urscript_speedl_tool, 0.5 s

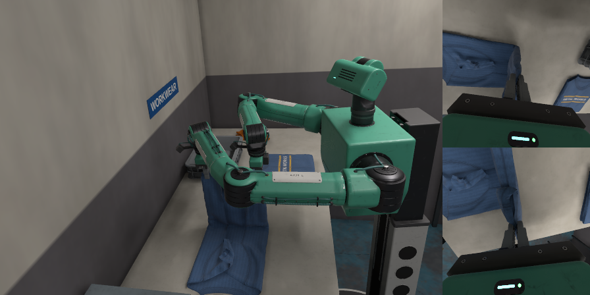R 87 731 1232, 4 99 13, 20 -14 97, 6. L -121 721 1269, 3 99 14, 20 -14 97, 5. Base. Camera 1016, -4 43 90, 100 9 0

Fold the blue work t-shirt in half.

speedl(in_tool([0.000, -0.060, 0.010, -0.03, 0.01, 0.00]), a=5) # right
rq_move(239) # right
speedl(in_tool([-0.001, -0.061, 0.011, -0.02, 0.01, 0.00]), a=5) # left
rq_move(240) # left
set_base([0.000, 0.000, 0.000])
